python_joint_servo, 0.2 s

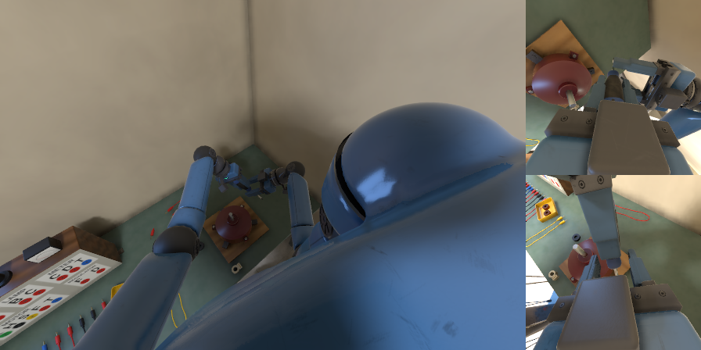R joints 36 -3 100 55 -92 -83, 464 -271 211, 51 64 -57, 79 -62 0, 52. L joints -39 46 41 32 -88 -1, 478 -253 236, -33 -41 -85, -53 -67 53, 30. Torso joints 817. Base. Camera 86 -44 951, 44 -35 -83, -62 -78 0
right.servo_j([0.634, -0.059, 1.752, 0.964, -1.610, -1.456])
right.gripper.move(0.052)
left.servo_j([-0.673, 0.807, 0.720, 0.557, -1.533, -0.020])
left.gripper.move(0.030)
torso.move(0.817)
base.move(0.000, 0.000, 0.000)

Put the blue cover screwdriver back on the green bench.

right.servo_j([0.623, -0.060, 1.747, 0.962, -1.596, -1.454])
left.servo_j([-0.673, 0.807, 0.719, 0.558, -1.532, -0.021])
left.gripper.move(0.020)
